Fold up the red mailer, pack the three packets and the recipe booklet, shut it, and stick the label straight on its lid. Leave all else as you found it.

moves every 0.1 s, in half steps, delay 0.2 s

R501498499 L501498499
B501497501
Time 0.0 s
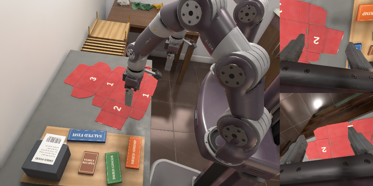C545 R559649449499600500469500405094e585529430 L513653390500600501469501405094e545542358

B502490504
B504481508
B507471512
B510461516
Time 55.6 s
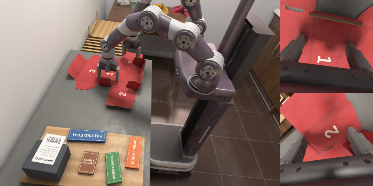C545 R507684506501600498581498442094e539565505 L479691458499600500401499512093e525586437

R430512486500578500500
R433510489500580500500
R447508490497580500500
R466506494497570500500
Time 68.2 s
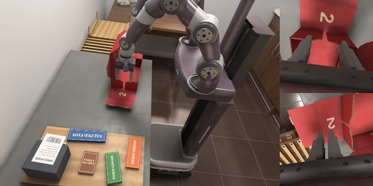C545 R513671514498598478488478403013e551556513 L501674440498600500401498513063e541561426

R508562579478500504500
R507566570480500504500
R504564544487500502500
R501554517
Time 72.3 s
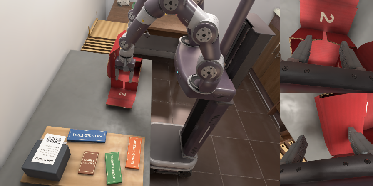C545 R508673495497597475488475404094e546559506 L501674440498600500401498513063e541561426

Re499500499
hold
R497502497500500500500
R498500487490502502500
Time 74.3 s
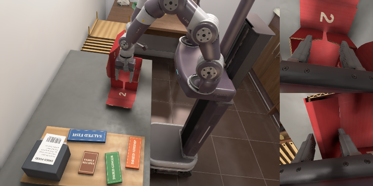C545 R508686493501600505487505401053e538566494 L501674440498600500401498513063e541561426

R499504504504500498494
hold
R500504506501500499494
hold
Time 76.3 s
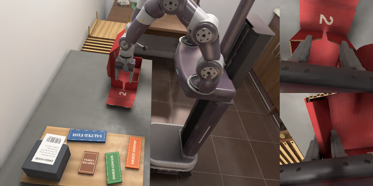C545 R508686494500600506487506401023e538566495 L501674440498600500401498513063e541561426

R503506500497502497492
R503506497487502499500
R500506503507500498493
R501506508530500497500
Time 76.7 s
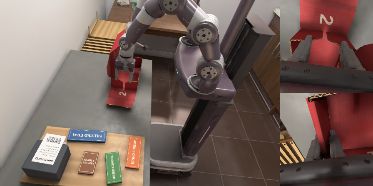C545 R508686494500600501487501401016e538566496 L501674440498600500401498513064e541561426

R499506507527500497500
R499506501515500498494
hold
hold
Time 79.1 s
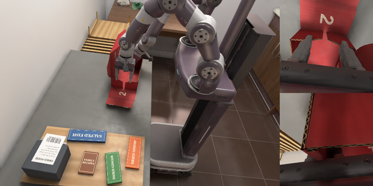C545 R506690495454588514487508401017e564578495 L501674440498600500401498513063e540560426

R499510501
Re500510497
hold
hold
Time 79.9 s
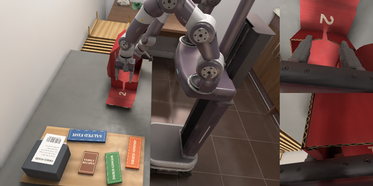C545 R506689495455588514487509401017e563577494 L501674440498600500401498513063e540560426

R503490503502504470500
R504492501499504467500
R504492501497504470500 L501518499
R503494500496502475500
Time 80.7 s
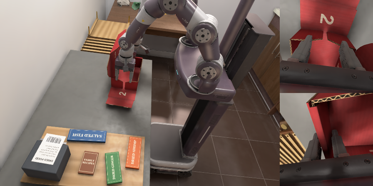C545 R508686495488598512487511401027e537563492 L501674440498600500401498513063e541561426

R505498491487500491500 L500484457
R505500494490500499490 L501492439500500500485
L497496434
R501502499 L495498434501488499484
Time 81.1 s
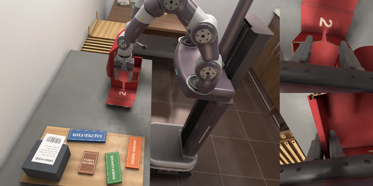C545 R508685495501600504487504401018e536563495 L500672436500600500401500513061e542559423

R500504500 L495504437504468493500
R500508500503500500494 L496510438506446490485
R500512500 L496514441508426488500
R503512500 L495516442510416485491
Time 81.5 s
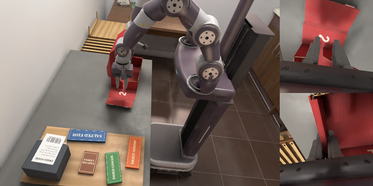C545 R508685494500600502486502401013e536563496 L499671421502600502400502502030e541559414

L492520442510414485500
L492524445510414485500
L493526448510416485500
L495534458510416485500
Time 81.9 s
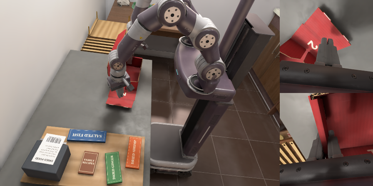C545 R508685494499600502486502401013e536564496 L498675408508599514417514446002e536563403

L496548475510414485500
L495552490508430488500
L499544499504458493500
L500526500503482497500
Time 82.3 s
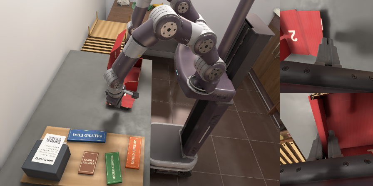C545 R508685494499600502486502401013e536564496 L497683399506596527468528409002e531570393

L501510501500494500500
hold
hold
hold
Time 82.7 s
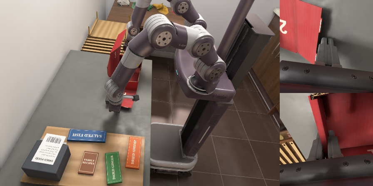C545 R508685494499600502486502401013e536564496 L496690399504595531488531406002e529575390

hold
hold
L501498501
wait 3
L499504501
L497506503
L499504513
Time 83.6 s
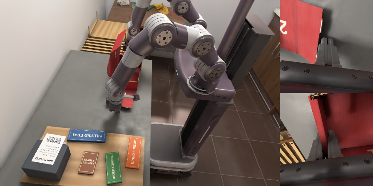C545 R508685494499600502486502401013e536564496 L497689399504595530488531406002e529575391

L503500524503500500500
L504488522507500498500
L504476517513500498500
L504466514515500498500
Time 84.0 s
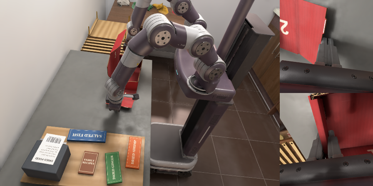C545 R508685494499600502486502401013e536564496 L496690401504595531488531406001e528575392

L504454514515500498512
L503438521
L505428531500500500509
R501512501 L507432538494500500500
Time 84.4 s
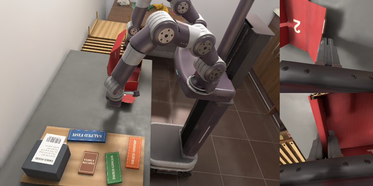C545 R508685494499600502486502401013e536564496 L497683404505592540488540409011e531572391

L507440541493500502525
L506452545492500501500
L506464548492500501531
L506482545492500501500
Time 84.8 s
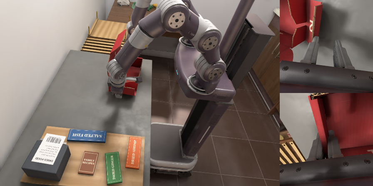C545 R508685494499600502486502401013e535564496 L498669412504593537488538408044e538561398

L504498544492500501520
L506506553492500501500
L507510565493500502500
L508518560494502500500
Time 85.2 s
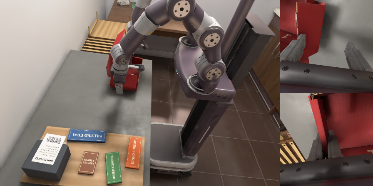C545 R508685494500600502486502401013e535564496 L499664422504595531488531406094e542557406

L507526549496502499500
L505532534497500500500
L504534520
L502532510
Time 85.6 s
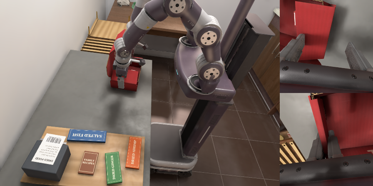C545 R508685494500600502486502401013e535564496 L501668434503597526487526404094e541558414

L500530503497502500500
L500518500
L500506500
hold
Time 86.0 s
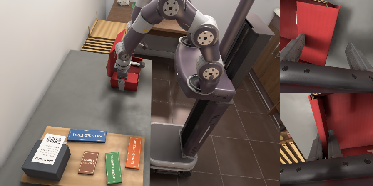C545 R508685494500600502486502401013e535564496 L501675437503597525487525404094e538562416

hold
hold
L502498515510500498500
L503496532520500496494
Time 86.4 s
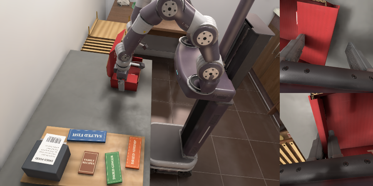C545 R508685494500600502486502401013e535564496 L501676437503597525487525404094e538562416

L505498537520500496500
L505502531
L502510515490500502494
L500520506473500503500
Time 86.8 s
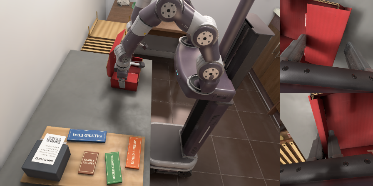C545 R508685494500600502486502401013e535564496 L502675443505593535488536407088e537563416

L500526500468500503494
L500530500469500505500
L497526497472500505494
L498522496478500504500
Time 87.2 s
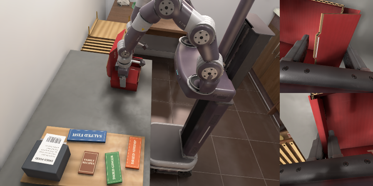C545 R508685494500600502486502401013e535564496 L502679444503599517487517402076e537564422

L498520493480500504494
L499518492485500502500
L497512492487500502494
L498508490487500502500
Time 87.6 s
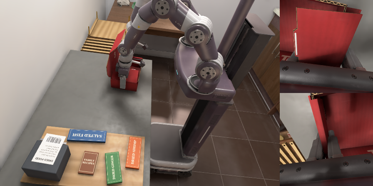C545 R508685494500600502486502401013e535564496 L502684443500600501487501401064e536567429

L496508489490500502494
L498508487492500501500
L498508493494500500494
hold
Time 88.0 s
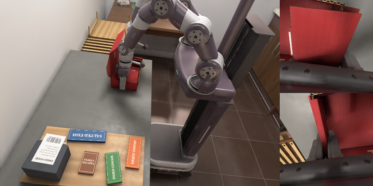C545 R508685494500600502486502401013e535564496 L501685441499600492487492401058e535568431

hold
hold
L500506500500500500494
hold
hold
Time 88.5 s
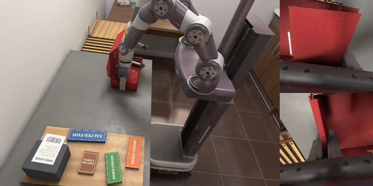C545 R508685494500600502486502401013e535564496 L501685440498600490487490401057e535568431

L500496497510500498538
L500480494520500496500
L498452487522500496500
L499426480524500497500
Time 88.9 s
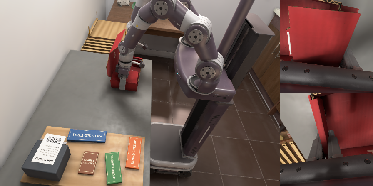C545 R508685494500600502486502401013e535564496 L501685440499600492487492401061e535568430

L497414473524500497496
L496412465522500496488
L493422448522500496500
L490440433522500496484
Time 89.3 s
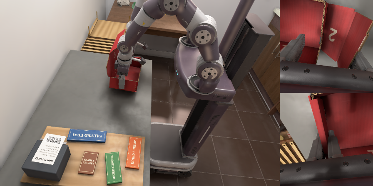C545 R508685494500600502486502401013e535564496 L501671436500600510487510401094e541558420

L488466420517500496500
L488490414511500496500
L490508424
L494514441
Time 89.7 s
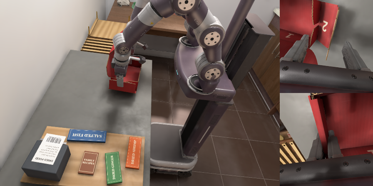C545 R508685494500600502486502401013e535564496 L499658422503597525487525404078e546553407

L497510468
L499504489
hold
L500500500500500500500
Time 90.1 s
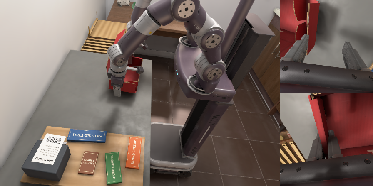C545 R508685494500600502486502401013e535564496 L497660409504596528487528405078e543555400

hold
hold
L502538513500500500482
L505568531500500500478
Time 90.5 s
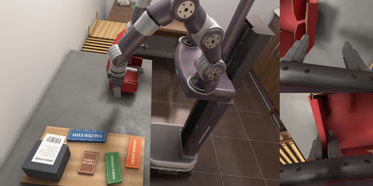C545 R508685494500600502486502401013e535564496 L497660409504596528487528405078e543555400

L508550558506500500500
L511514582511500499500
L514502590511500499500
L514504587510500498500
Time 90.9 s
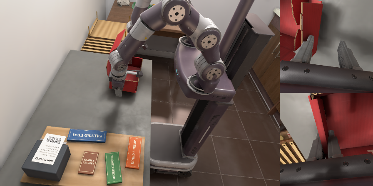C545 R508686494500600502486502401013e535564496 L498670418504595530488530406056e539560402

L513514579508500499500
L510522570506500500496
L509524562
L507522552
